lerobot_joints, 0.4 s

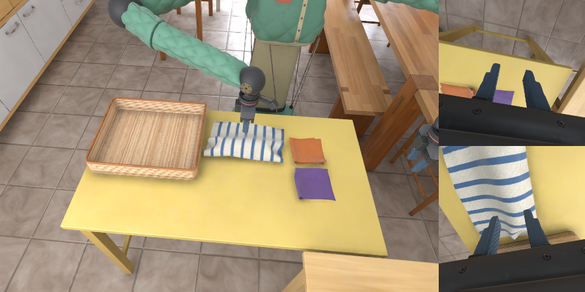R joints 94 45 -102 115 -92 80 -21, 698 -156 155, 0 0 -100, 100 -1 0, 37. L joints 101 54 -107 93 95 -81 -52, 837 380 202, 0 0 -100, 100 0 0, 37. Torso joints 644. Base. Camera 1398 -184 943, -60 -6 -80, -11 99 1
{"right_j1.pos": 93.9, "right_j2.pos": 45.5, "right_j3.pos": -102.1, "right_j4.pos": 114.5, "right_j5.pos": -92.0, "right_j6.pos": 80.4, "right_j7.pos": -20.7, "right_grip.pos": 33, "left_j1.pos": 100.7, "left_j2.pos": 53.7, "left_j3.pos": -106.7, "left_j4.pos": 93.5, "left_j5.pos": 95.5, "left_j6.pos": -81.0, "left_j7.pos": -51.6, "left_grip.pos": 33, "t1.pos": 644.2, "forward.pos": 0.0, "left.pos": 0.0, "turn_left.pos": 0.0}

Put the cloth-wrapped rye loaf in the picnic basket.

{"right_j1.pos": 92.6, "right_j2.pos": 45.2, "right_j3.pos": -102.5, "right_j4.pos": 114.1, "right_j5.pos": -93.2, "right_j6.pos": 79.5, "right_j7.pos": -20.7, "right_grip.pos": 70, "left_j1.pos": 100.7, "left_j2.pos": 53.7, "left_j3.pos": -106.7, "left_j4.pos": 93.5, "left_j5.pos": 95.5, "left_j6.pos": -81.1, "left_j7.pos": -51.5, "left_grip.pos": 33, "t1.pos": 644.1, "forward.pos": 0.0, "left.pos": 0.1, "turn_left.pos": 0.0}
